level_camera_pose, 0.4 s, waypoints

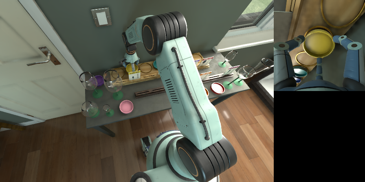R -39 661 554, 0 100 -1, -24 1 97, 85, tips 0 -52 147, 43 24 146, -43 25 146. Base. Head -14 62. Camera 717, 0 88 47, 100 0 0
R490665389500600499476501597085t500500500i500500500m500500500 B500500500 E500500

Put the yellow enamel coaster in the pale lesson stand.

R490667389500600499476501597070t500516498i478489496m521487496 E501500
